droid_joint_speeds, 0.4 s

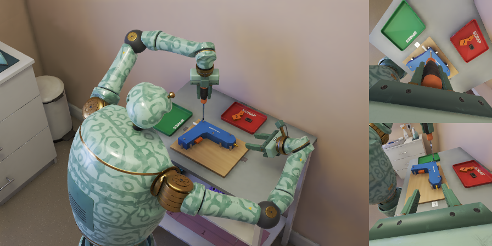R joints 83 46 -52 81 -80 105 -104, 566 -165 123, -24 88 -41, 96 27 -1, 56. L joints 143 24 -102 92 -95 112 -100, 527 90 202, 0 0 -100, 78 -62 0, 31. Torso joints 149. Base. Camera -444 -1041 1514, 43 56 -70, 79 -61 0

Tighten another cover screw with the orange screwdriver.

[0.00, 0.00, 0.00, 0.00, 0.00, 0.00, 0.00, 0.50, -0.05, 0.00, 0.06, -0.03, -0.08, 0.05, 2.15, 1.00, 0.000, 0.000, 0.000, 0.000]
